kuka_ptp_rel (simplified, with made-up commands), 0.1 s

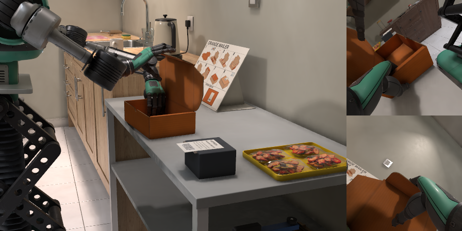R joints 58 13 -91 92 -50 -81 100, 556 81 1000, 91 5 -41, 41 2 91, 96, tips 15 -12 123, 21 106 124, 4 106 126, -12 107 121, -28 104 102. L joints 60 31 -69 48 113 -74 -92, 518 167 791, -10 -11 -99, 8 99 -12, 3, tips 16 -39 124, 21 -59 125, 4 -57 125, -12 -54 121, -27 -54 109. Torso joints 298. Base. Camera 35 -1487 1249, 32 91 -26, 94 -33 0

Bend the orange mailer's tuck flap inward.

R: PTP_REL {A1 -0.79, A2 -1.57, A3 -1.33, A4 -3.99, A5 -4.21, A6 -1.39, A7 3.28}
L: PTP_REL {A1 0.06, A2 -0.35, A3 0.01, A4 -0.62, A5 0.00, A6 -0.10, A7 -0.26}
L: GRIP(0.0)
